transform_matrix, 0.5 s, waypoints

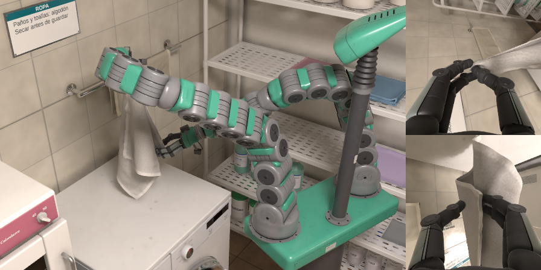R 428 456 1072, 48 77 -42, -85 53 0, 28, tips 0 -23 145, 12 22 147, -12 23 147. L 453 551 1431, 78 -52 -34, -28 19 -94, 0, tips 0 5 144, 12 -8 148, -12 3 144. Camera -899 1138 2051, 71 -46 -53, -55 -84 0
right matrix: -0.221 -0.851 0.476 0.428 -0.361 0.525 0.771 0.456 -0.906 -0.002 -0.423 1.072; gripper: 0.028; thumb: 0.000 -0.023 0.145; index: 0.012 0.022 0.147; middle: -0.012 0.023 0.147
left matrix: -0.557 -0.284 0.780 0.453 -0.830 0.195 -0.522 0.551 -0.004 -0.939 -0.344 1.431; gripper: 0.000; thumb: 0.000 0.005 0.144; index: 0.012 -0.008 0.148; middle: -0.012 0.003 0.144

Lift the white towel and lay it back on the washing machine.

right matrix: -0.221 -0.849 0.480 0.429 -0.358 0.529 0.770 0.458 -0.907 -0.002 -0.421 1.071; gripper: 0.010; thumb: 0.000 -0.014 0.145; index: 0.012 0.013 0.147; middle: -0.012 0.013 0.147
left matrix: -0.558 -0.284 0.780 0.453 -0.830 0.194 -0.523 0.551 -0.003 -0.939 -0.344 1.431; thumb: 0.000 -0.016 0.132; index: 0.012 0.014 0.137; middle: -0.012 0.016 0.137
